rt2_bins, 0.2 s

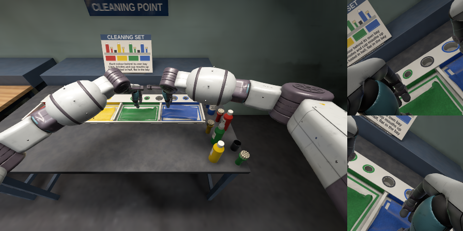R 802 34 132, 0 0 -100, 100 -1 0, 23, tips 21 36 153, 30 79 155, 6 80 155. L 800 221 131, 0 -1 -100, -100 0 0, 23, tips 21 -36 153, 30 -79 154, 5 -79 154. Base. Head 0 46. Camera 202 0 633, 70 0 -72, 0 -100 0

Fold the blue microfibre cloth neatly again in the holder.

0 127 100 126 128 128 128 205 128 128 128 128 128 128 128 128 128 126 99 126 128 128 128 201 128 128 128 128 126 128 128 128 128 128 128 128 128 128
